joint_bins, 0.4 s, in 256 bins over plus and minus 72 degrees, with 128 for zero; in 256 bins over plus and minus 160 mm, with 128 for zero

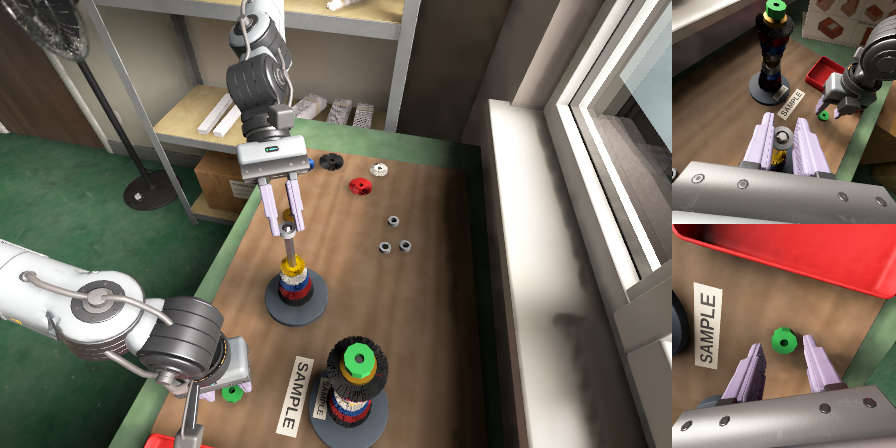R joints -11 4 -10 79 -5 -68 -111, 320 -199 54, 0 0 -100, -80 -60 0, 45. L joints 8 38 -69 109 2 -30 -151, 340 -4 241, 48 -60 -64, -78 -63 0, 25. Torso joints 724. Base. Camera 516 -263 615, -23 60 -77, 92 38 2

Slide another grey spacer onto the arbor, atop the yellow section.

128 128 128 128 128 128 128 122 126 121 127 111 131 140 124 43 128 128 128 128
